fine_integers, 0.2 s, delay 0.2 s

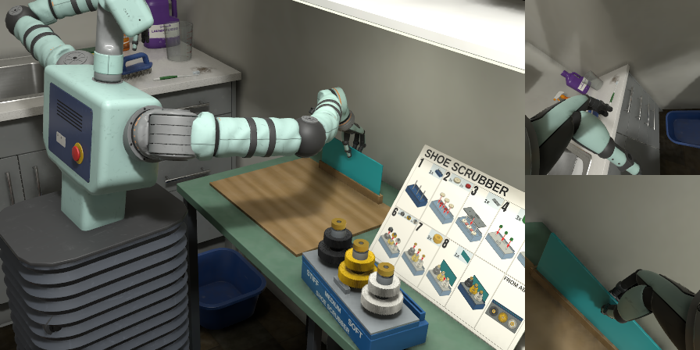R 702 -173 110, 0 0 -100, 99 -10 0, 0, tips 13 33 104, 17 45 105, 3 46 105. L 381 451 342, 0 0 -100, -76 -64 0, 81, tips 13 10 103, 18 -89 104, 3 -90 105. Base. Camera -543 -1285 862, 57 69 -45, 78 -63 2
70240,-17330,11002,23315,21016,27,0,1293,3335,10408,1743,4548,10502,304,4581,10477,38063,45123,34187,28472,-13229,-20,8060,1273,1031,10332,1782,-8904,10426,341,-8953,10525,0,0,0

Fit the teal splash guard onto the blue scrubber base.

65674,-19343,17672,23470,20832,-122,0,1399,4358,10034,1700,3908,10237,332,4243,10311,38020,45150,34192,28471,-13228,-15,8060,1269,1031,10332,1784,-8904,10426,339,-8953,10525,-5,2,-1
